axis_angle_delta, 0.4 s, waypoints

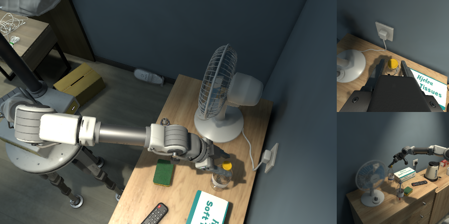R 759 61 223, 60 22 -77, 35 -94 0, 46. Camera 721 -240 1032, -22 44 -87, 93 37 -4

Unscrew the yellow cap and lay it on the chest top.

position: 0.1 0.1 0.2; rotation: 0.00 -0.01 -1.00 41.1
